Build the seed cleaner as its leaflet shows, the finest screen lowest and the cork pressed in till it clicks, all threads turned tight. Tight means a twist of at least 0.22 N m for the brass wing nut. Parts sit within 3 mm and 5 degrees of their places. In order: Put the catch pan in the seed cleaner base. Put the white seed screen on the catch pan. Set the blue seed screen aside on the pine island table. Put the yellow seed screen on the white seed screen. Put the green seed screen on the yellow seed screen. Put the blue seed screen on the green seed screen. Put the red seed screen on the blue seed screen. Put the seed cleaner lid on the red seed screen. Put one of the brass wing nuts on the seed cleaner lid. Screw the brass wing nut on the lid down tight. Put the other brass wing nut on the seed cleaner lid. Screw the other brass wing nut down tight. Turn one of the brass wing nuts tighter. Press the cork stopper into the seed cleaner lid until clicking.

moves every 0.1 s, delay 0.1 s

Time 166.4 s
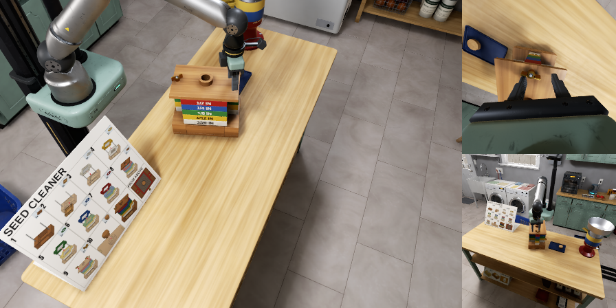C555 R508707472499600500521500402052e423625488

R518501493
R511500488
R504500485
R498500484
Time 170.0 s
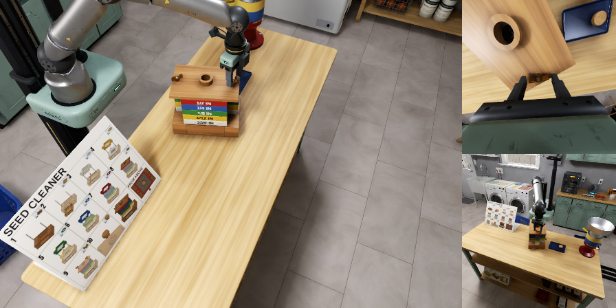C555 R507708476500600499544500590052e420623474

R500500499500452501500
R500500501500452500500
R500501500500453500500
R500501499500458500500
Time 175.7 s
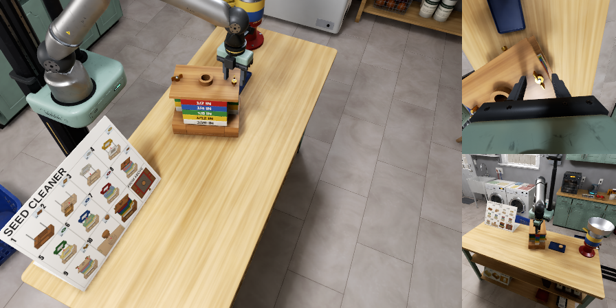C555 R507709476500600500593500462052e421623483

R500500501501450500500
R500500499500450501500
R500500499500450501500
R500500500501450500500
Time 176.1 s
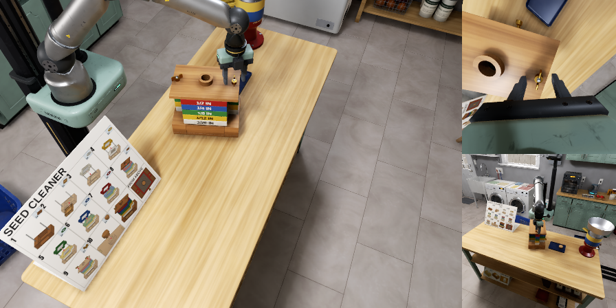C555 R507709475500600499592500538052e421623478

R500500500501450500500
R500500500500450500500
R500500500500450500500e500503485
R500500500500449500500
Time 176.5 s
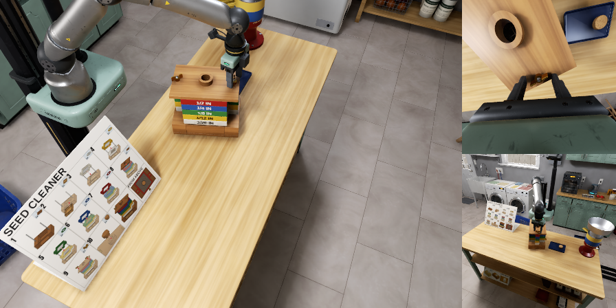C555 R507709475500600500539500592052e421623473

R500500500500450500500
R500501501500450501500
R500501500500450501500
R500500499500451500500
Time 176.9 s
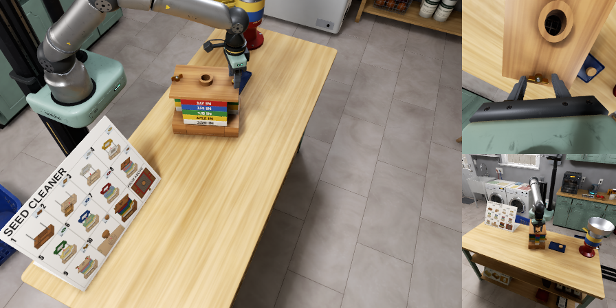C555 R507709476500600500454500589052e421625465

R500499500500457500500
R500500500500466500500
R500501500500481500500
R500500500500494500500
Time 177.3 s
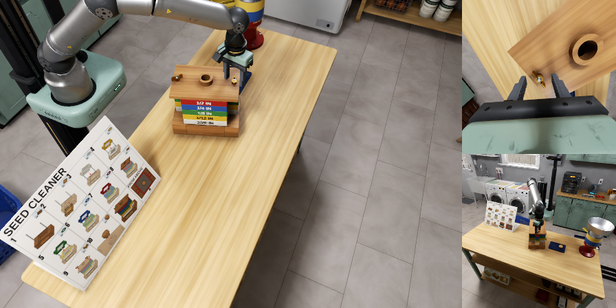C555 R507709475500600499412500548052e421626462

hold
hold
R500500500500500500470
hold
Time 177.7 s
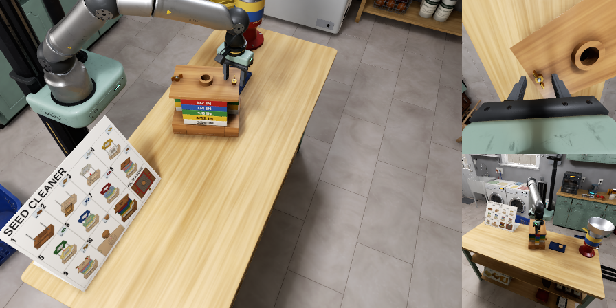C555 R507709475500600499411500546052e421626462

hold
hold
R500500500500504500500
R500500500500521500500
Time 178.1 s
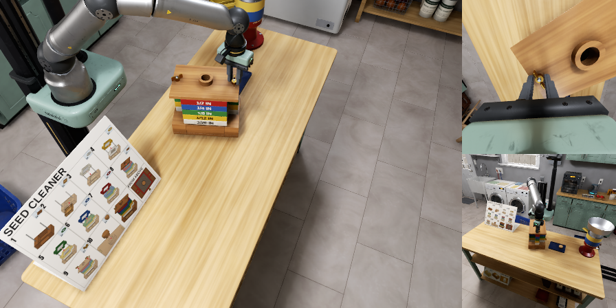C555 R507709475500600499412500548022e421626462

R500500500500539500500
R500499501500547500500
R500500501500549500500
R500500500500549499497e499497509
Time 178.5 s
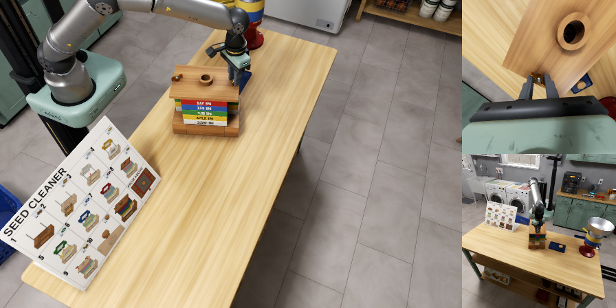C555 R507709475500600500461500592023e421625467

R500499500500548499509
R500499500500549500500
R500499500500548500500
R500499501500542500500
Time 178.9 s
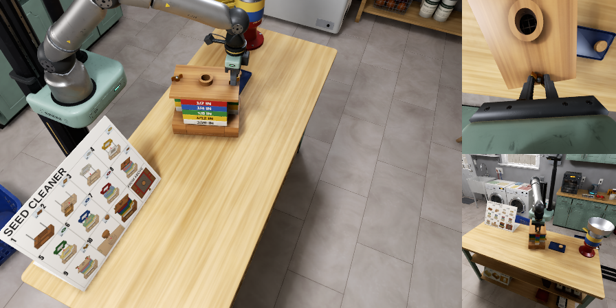C555 R507709475500600500534500594021e421624472

R500499500499536500500
R500499500499528500500
R500499500500522500500
R500499501500520500500
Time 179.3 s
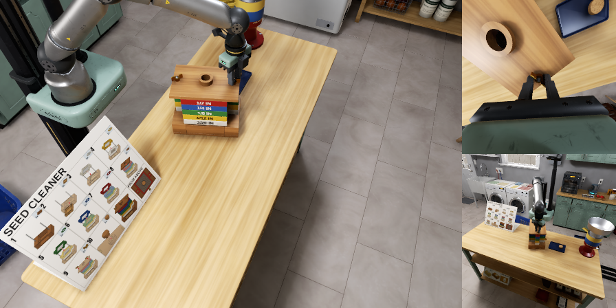C555 R507709475500600499568501573023e421623475

R500499501500520500500
R500499501500520499500
R500499501500519499500
R500499501500515500500
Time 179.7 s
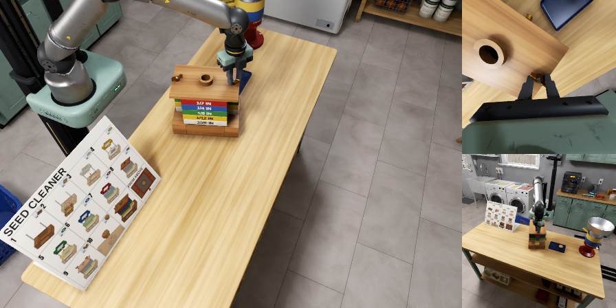C555 R507709475500600500588500548024e421623477

R500499501500510500500
R500499501500508500500
R500499501500507500500
R500499501500507500500
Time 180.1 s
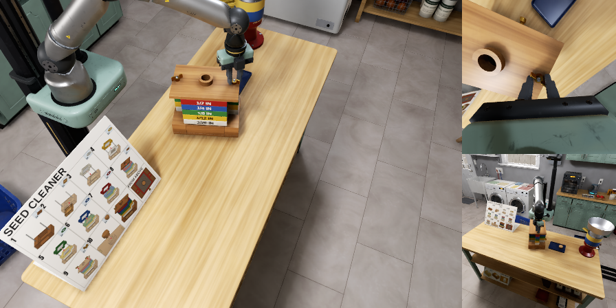C555 R507709475500600500593500537024e421623478

R500499501500509500500
R500499501500514500500
R500499501500517500500
R500499501500514500497
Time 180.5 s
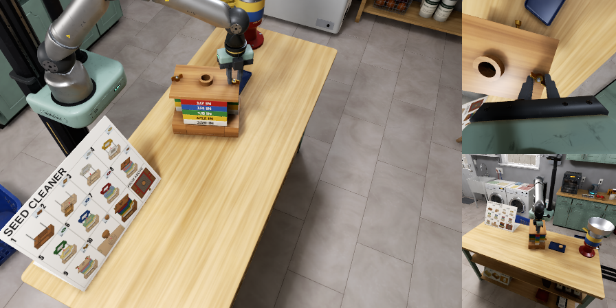C555 R507709475500600499598500521025e421623479

R500499501500510500500
R500499501500508500500
R500499501500508500500
R500499501500509500500
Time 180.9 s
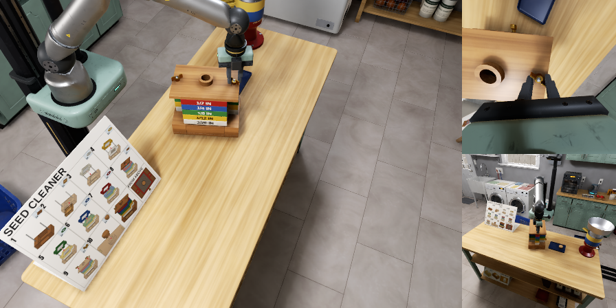C555 R507709475500600499599500511025e421623480

R500499501500508500500
R500499501500508500500
R500499501500508500500
R500499501500508500500
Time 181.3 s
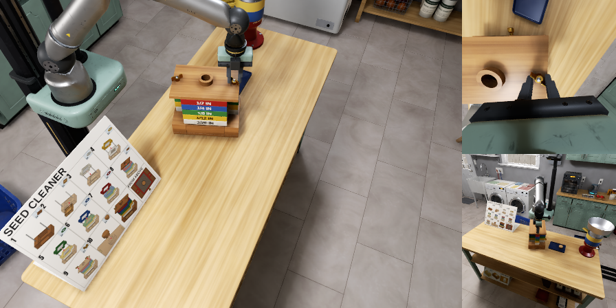C555 R507709475500600499600500499025e421623481

R500499501500508500500
R500499501500508500500
R500499501500509500500
R500499501500509500500
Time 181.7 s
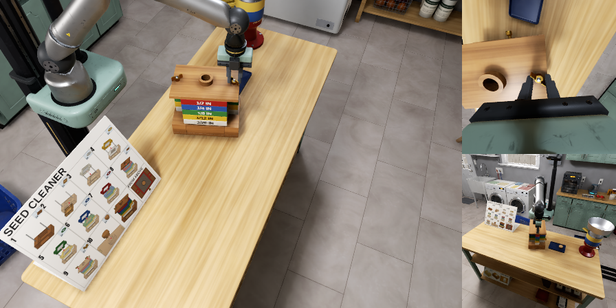C555 R507709475500600499600500491025e421623481

R500500500500497500500
hold
hold
hold
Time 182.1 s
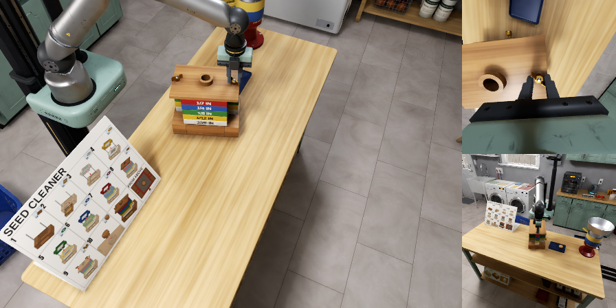C555 R507709475500600499600500493023e421623481

hold
hold
R500500500500501500529
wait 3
R500500500500497500500
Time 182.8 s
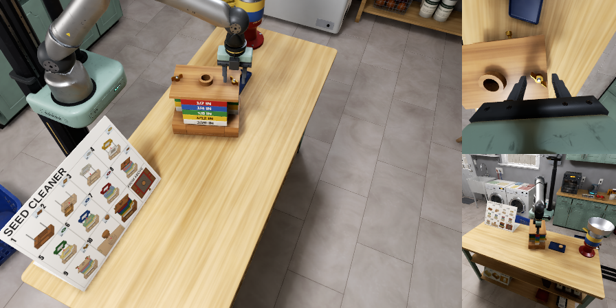C555 R507709475500600499600500492052e421623481

R500500500500482500500
R500500500500469500500
R500499500500478500500
R500498500500493500500
